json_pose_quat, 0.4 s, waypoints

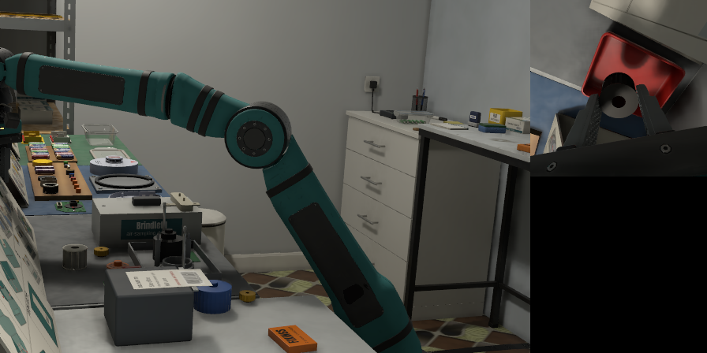R 888 -293 96, 0 0 -100, 72 70 0, 41. Base. Camera 708 1407 465, -22 -95 -20, -98 21 6
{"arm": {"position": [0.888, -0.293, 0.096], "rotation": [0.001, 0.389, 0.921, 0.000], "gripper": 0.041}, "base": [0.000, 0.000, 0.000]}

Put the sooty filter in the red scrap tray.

{"arm": {"position": [0.888, -0.297, 0.074], "rotation": [0.000, 0.414, 0.910, 0.000], "gripper": 0.031}}
